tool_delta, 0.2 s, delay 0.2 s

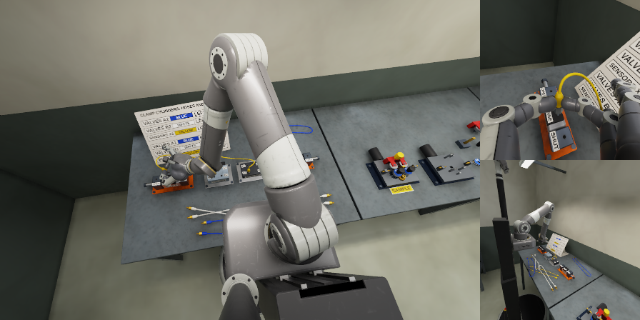R -339 801 378, -81 56 20, 17 -10 98, 5, tips 0 -17 157, 30 95 176, 0 12 160, -30 95 177. Base. Head -7 62. Camera 978, 0 88 47, 100 0 0

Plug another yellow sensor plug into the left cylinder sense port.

R475504547498536499495t500512492i500500500m500479487r500500500 B500500500 E499500
